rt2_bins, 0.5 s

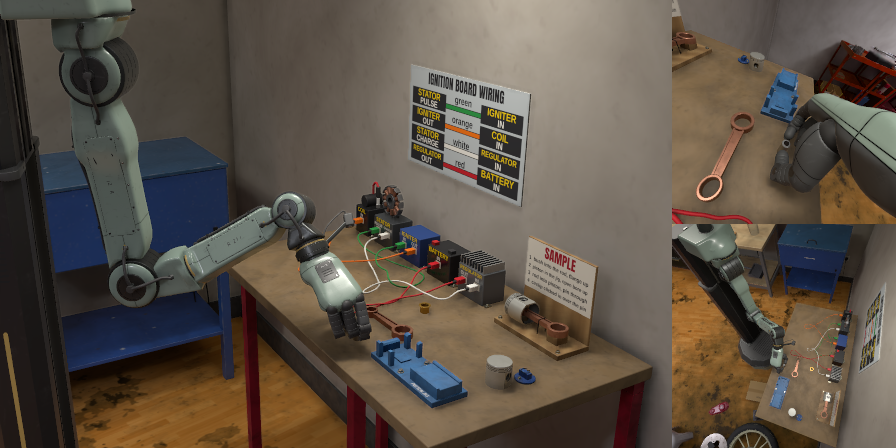R 516 -187 14, 27 5 -96, 17 -99 -1, 11, tips 22 35 129, 23 78 130, 8 52 89, -13 48 79. Base. Camera 217 -1505 734, 18 92 -35, 98 -19 0

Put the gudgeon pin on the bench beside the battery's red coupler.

0 128 128 128 128 128 128 251 128 131 128 128 122 128 128 128 129 128 128 129 128 128 128
